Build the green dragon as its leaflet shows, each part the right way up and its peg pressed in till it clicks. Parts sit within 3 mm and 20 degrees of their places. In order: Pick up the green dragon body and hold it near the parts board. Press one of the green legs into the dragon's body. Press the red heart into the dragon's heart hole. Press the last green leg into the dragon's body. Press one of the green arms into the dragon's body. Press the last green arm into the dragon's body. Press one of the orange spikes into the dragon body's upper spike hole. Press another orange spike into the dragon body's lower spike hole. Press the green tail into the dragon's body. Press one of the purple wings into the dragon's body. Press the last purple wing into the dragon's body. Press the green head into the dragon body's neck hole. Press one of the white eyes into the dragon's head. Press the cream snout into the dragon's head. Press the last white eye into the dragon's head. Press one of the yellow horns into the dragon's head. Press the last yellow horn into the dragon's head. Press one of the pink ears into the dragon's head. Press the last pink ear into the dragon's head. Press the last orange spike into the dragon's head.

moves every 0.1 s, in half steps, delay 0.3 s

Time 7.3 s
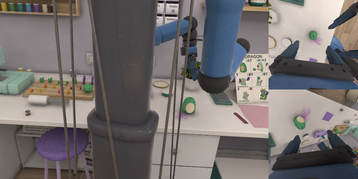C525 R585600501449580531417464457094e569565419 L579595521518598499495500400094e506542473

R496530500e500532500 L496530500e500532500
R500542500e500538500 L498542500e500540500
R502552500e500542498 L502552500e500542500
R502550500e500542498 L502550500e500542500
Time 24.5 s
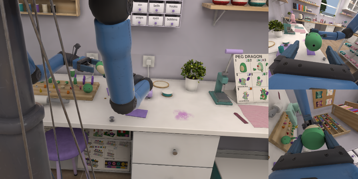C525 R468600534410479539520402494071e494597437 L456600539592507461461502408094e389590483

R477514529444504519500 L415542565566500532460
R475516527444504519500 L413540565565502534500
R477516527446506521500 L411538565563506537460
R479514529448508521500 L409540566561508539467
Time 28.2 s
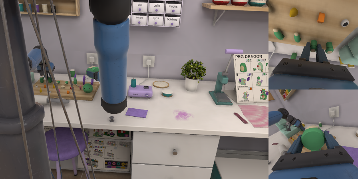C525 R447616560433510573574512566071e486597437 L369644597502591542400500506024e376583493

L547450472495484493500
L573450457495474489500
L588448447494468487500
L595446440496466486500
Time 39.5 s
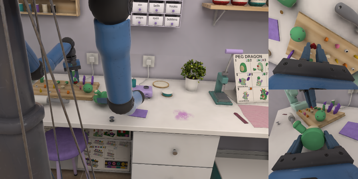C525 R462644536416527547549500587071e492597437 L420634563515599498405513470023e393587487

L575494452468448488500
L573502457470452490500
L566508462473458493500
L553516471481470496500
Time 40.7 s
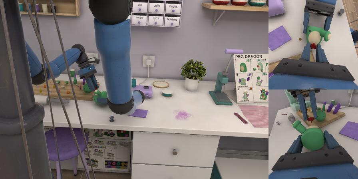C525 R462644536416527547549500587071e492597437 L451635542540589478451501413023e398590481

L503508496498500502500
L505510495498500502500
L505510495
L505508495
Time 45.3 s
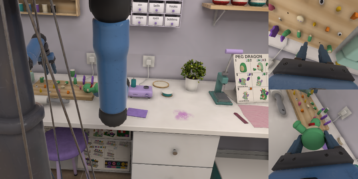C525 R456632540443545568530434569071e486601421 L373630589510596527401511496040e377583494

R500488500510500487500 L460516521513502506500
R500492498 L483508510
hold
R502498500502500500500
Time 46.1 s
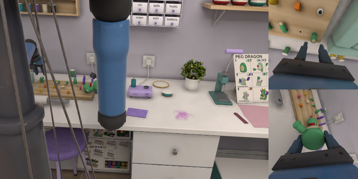C525 R456629541452546575514420558071e486601416 L355636599502591542400499506040e370581496

R500496498
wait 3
L500508498
L500518498
L500532498
L500538498502502500500
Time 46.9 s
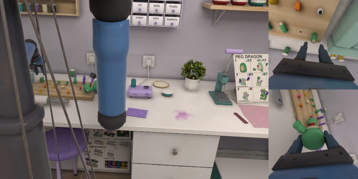C525 R456629540452546575514420558071e486601416 L355636599502591542400499505040e370581495

L500534498
L500522498500500498460
L500510500
hold
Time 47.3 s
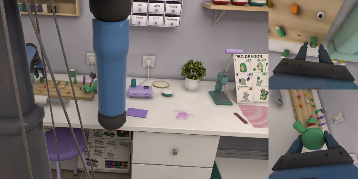C525 R456629540452546575514420558071e486601416 L355642598502591542400499506040e370581495

hold
hold
hold
hold
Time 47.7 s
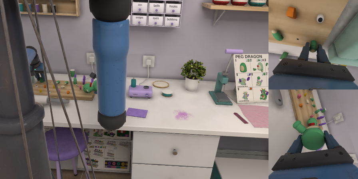C525 R456629540452546575514420558071e486601416 L355646598503591542400500506025e370581496

L500492498
L500484498
L500474500
L504464498
L515460490498496496500
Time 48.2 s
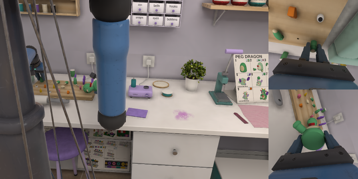C525 R456629541452546575514420558071e486601416 L355645598503591542400500506024e370581496

L530462482495492493500
L553466469492486487500
L573470457488480481500
L588474447487478479500
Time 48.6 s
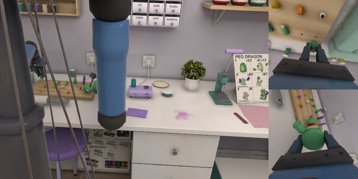C525 R456629541452546575514420558071e486601416 L357637597504591541400502504024e370582494

L594474442487476477500
L596474442485476478500
L596474442485478480500
L595472440487478479500
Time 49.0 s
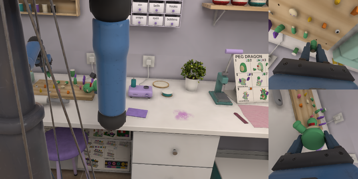C525 R456629541452546575514420558071e486601416 L374631587510593535402515488024e376587489

L595472440490478481500
L595472438488478481500
L597470436488480481500
L595468436490482481500
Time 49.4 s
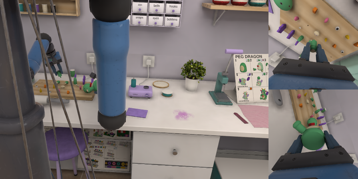C525 R456629541452546575514420558071e486601416 L394625574519594529409528469024e382591481

L595470436490482481500
L595468436490482481500
L595468436492484481500
L591472438492486481500
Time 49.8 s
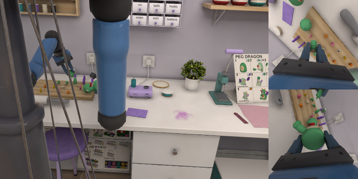C525 R456629540452546575514420558071e486601416 L415618560527593525419536453024e387594474

L584478445492486483500
L567492457495490489500
L551506472497494492500
L531512486
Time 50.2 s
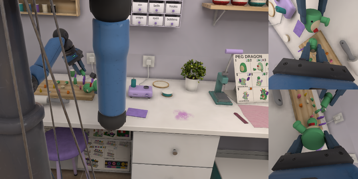C525 R456629540452546575514420558071e486601416 L435612546536590523431543441024e391596467

L515510494
L506506497
hold
hold
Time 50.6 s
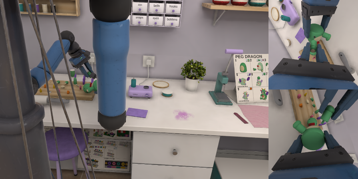C525 R456629540452546575514420558071e486601416 L445613541540589522436544438024e392597464

hold
L504502500
L506508499500502498500
L508510497
L508510497
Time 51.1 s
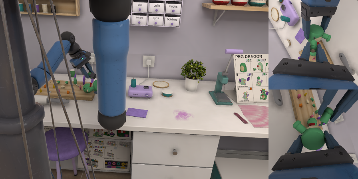C525 R456629540452546575514420558071e486601416 L446614541540589522436544438024e392597463

L508508497
L506506497
L504502498
hold
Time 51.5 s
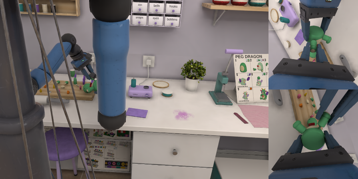C525 R456629540452546575514420558071e486601416 L447616541541589522435545438024e392598463

hold
L504502500
L506506497
L508508497
L510510497
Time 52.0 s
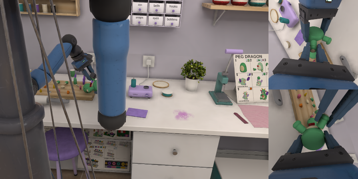C525 R456628540452546575514420558071e486601416 L448617540541589522435545438024e392598462

L512512497
L515514494
L515514494
L517514492
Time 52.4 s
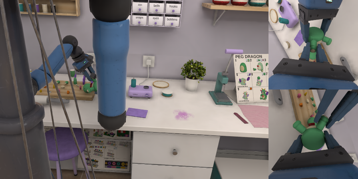C525 R456629540453546575514420558071e486601416 L449618540540589522435545438024e393598462

L515514492
hold
hold
L505504495498502498500
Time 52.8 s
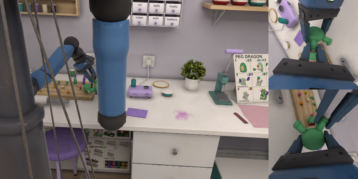C525 R457630540453547575514420559072e486601416 L450619540540589523436545438024e393598461

L500498498500500500500
L496494500
L494494503500500500513
L496496500
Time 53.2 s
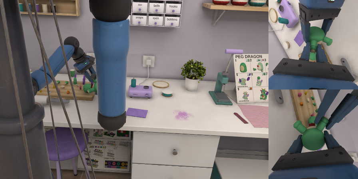C525 R457630540453547575514420559072e486601416 L450619540539589523436545438024e393598461

L498498500
L500498498500500500500
hold
hold
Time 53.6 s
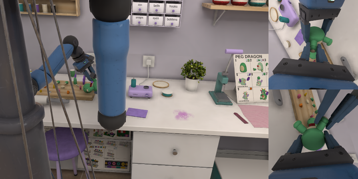C525 R456629540452546575514420558072e486601416 L449618541539589524436545438028e393598462

hold
L494494501
L488486503
L478474505
L469468508500500502500
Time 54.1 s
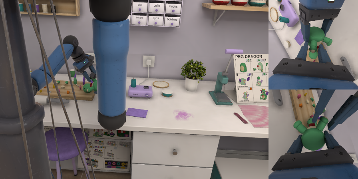C525 R456629540452546575514420558072e486601416 L449618541539589524436545438037e393598462

R500498500503498496500 L460474517503502506500
R502498502505496489500 L453486530505506509495
R504500501506494483500 L445506545506512513500
R504500503508494481500 L440522556506518519500
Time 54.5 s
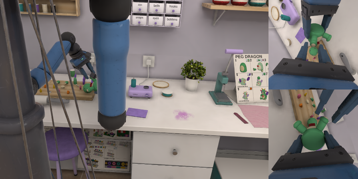C525 R456629540452546575514420558072e486601416 L445613542539589524436545438037e392597463

R504500503509494479500 L437532562509522523500
R504498503509494479500 L437536564509524525500
R502498504509494479500 L437540564509526525500
R503498506509494479500 L435540564511528525500
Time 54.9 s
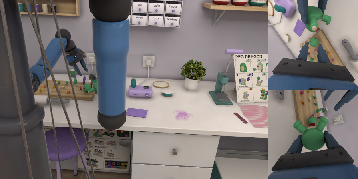C525 R457629541455548575502416555072e486601417 L433614551532592525426540446032e391596469

R503498506509492477500 L432544569511530527500
R503496506509492475500 L429546573510534531500
R503496506509492475500 L429546577512538531500
R503498506509492477500 L433546577512538529500
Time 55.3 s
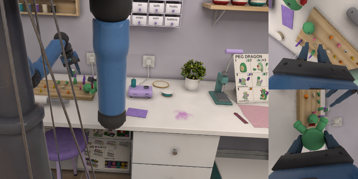C525 R457629542460550577485414549072e485601417 L419623566520594526411528465032e390593477

R502498504507492479500 L442544572513530525500
R502496504506494481500 L457538562514522516500
R502496502504496487500 L473528544511514511500
R500496500503496494500 L485516528509506507500
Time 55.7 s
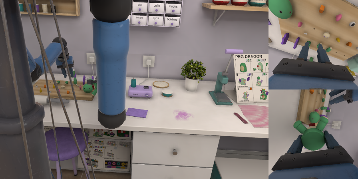C525 R458629544465553578466416542072e485601419 L404633583507595530401509493032e388588487

L496506513
R502496500502500500500
hold
hold
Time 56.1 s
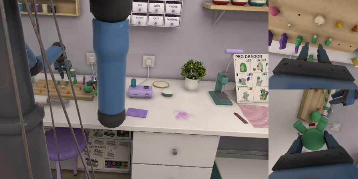C525 R458629545467554578455419538072e485601419 L397640593502593536400500505032e387584492

L500506498
L500514498502502498500
L500524498
L500532498
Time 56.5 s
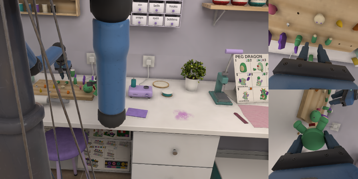C525 R459629545468554578455419537072e485601419 L397640594501593537400499505032e387584492

L500528500
L500516500500500500468
L500506498
hold
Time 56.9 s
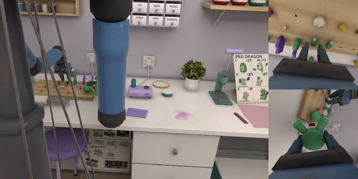C525 R459629545468554578455419537072e485601419 L397646593503593537400500506032e387584492

hold
hold
hold
hold
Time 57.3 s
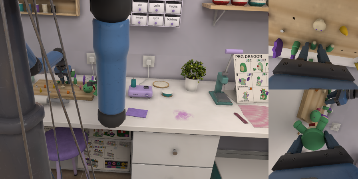C525 R459629545467554578455419537072e485601419 L397648593503593537400500506031e387584492

L500494500
L500486500
L500474500
L502464498
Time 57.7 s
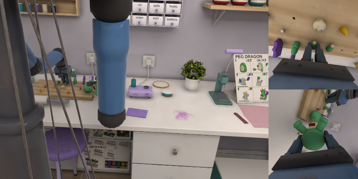C525 R459629545467554578455419537072e485601419 L397648593503593537400500506017e387584492

L507460489495498495500
L515458476489494489500
L531460460477486481500
L550462445468480472500
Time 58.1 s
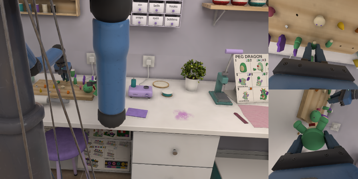C525 R459629545467554578455419537072e485601419 L397642593503593537400501506017e387585492

L569464441466478466500
L583466439465476464500
L589466441463478464500
L594464442464480466500
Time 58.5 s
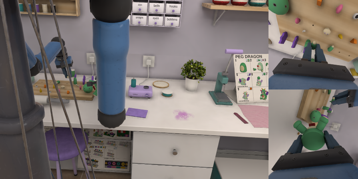C525 R459629545468554578455419537072e485601419 L405633584516596521402518492017e387585492

L596464442464482468500
L594464442464484468500
L588468445466486472500
L578474450471490477500
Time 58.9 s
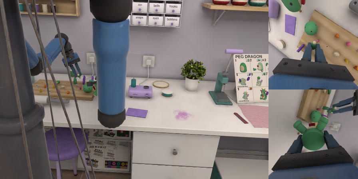C525 R459629545468554578455419537072e485601419 L425626571538592500412536469017e390584493

L564488460480494484500
L545502470489496491500
L526508481494498497500
L513506488
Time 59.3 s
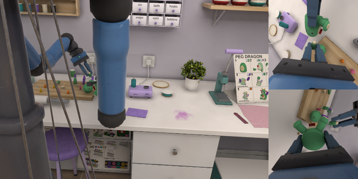C525 R459629545468554578455419537072e485601419 L443620560555582484423542453017e393584492

L505504495
hold
hold
L500498498
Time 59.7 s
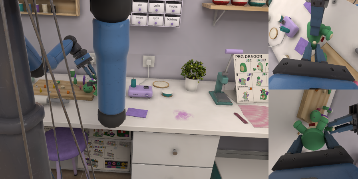C525 R459629545467554578455419537072e485601419 L448621556557580482424542450017e395585490

hold
L503502496500500498500
L505506491500502498500
L507508491500502498500
L507506493
L507506493
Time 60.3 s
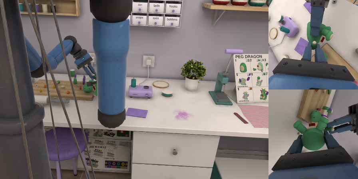C525 R459629545467554578455419537072e485601419 L449622556557580482425543450017e395585490

L505504495
L503502496
hold
hold
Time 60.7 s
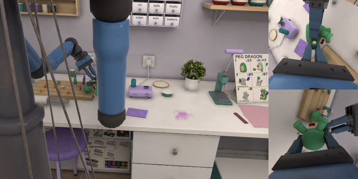C525 R459629545468554578455419537072e485601419 L450624554558579481425543450017e395586489

hold
L502500498
L505504495
L507506491
L507506491
